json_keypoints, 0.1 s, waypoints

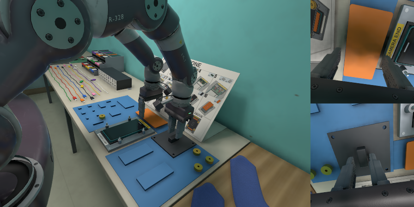R 536 -106 46, 0 0 -100, 1 100 0, 30. L 560 81 35, 0 0 -100, -100 0 0, 84. Base. Camera 137 -439 421, 58 67 -46, 78 -62 8
{"right": {"points": [536.2, -105.5, 166.0, 535.6, -130.6, 46.0, 535.8, -80.6, 45.9]}, "left": {"points": [559.1, 80.9, 154.5, 507.5, 81.5, 34.3, 611.7, 81.1, 34.7]}, "base": [0.0, 0.0, 0.000]}

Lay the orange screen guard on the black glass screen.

{"right": {"points": [535.6, -106.6, 165.9, 535.5, -131.6, 45.9, 536.0, -81.6, 45.8]}, "left": {"points": [558.8, 80.9, 141.2, 507.2, 81.5, 21.0, 611.4, 81.2, 21.5]}, "base": [0.2, 0.1, 0.000]}
